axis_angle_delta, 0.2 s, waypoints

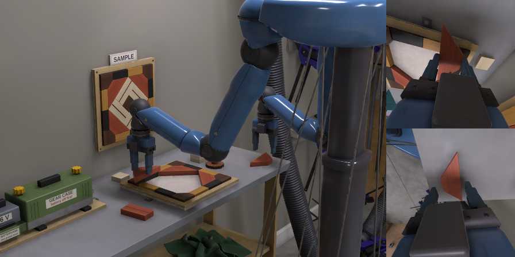R 352 -254 63, 0 0 -100, 99 15 0, 68. L 539 259 82, 0 0 -100, 99 11 0, 54. Base. Camera -868 1646 852, 61 -73 -30, -76 -64 0

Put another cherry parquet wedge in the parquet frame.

right position: 0.0 -0.3 -0.2; rotation: -0.94 0.03 -0.35 0.3
left position: -0.4 -2.1 0.0; rotation: 0.00 0.00 1.00 17.9; gripper: 4.4
base: 0.0 0.0 0.0
